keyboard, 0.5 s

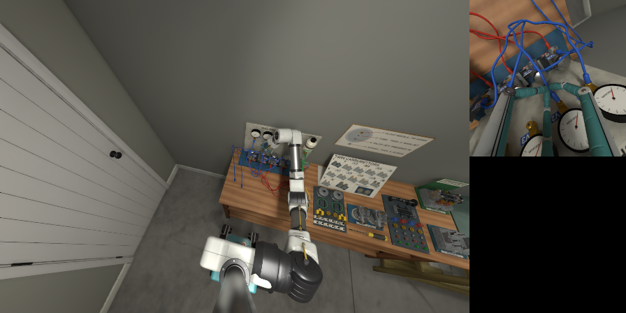R 225 960 641, -13 93 34, -23 -36 90, 1, tips 0 -5 198, 11 3 200, -4 0 200. Base. Camera 1184, 0 86 51, 100 0 0

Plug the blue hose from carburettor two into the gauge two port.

> r8 w5 z37
